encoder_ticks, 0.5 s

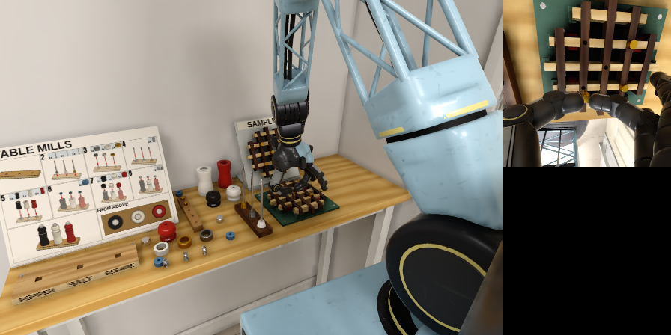R joints -13 31 -24 123 9 23 71, 609 -102 73, 7 -15 -99, 5 -99 15, 5, tips 0 -16 158, 30 94 176, 0 12 160, -30 95 176. Torso joints 524. Base. Camera -73 313 547, 83 -34 -44, -38 -93 -1
1896,2397,1779,3451,2155,2313,2860,5,0,-16,158,30,94,176,0,12,160,-30,95,176,524,0,0,2048

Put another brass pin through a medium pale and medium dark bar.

1919,2402,1798,3446,2167,2317,2843,0,0,-11,155,30,94,176,0,4,156,-30,95,176,524,0,0,2048
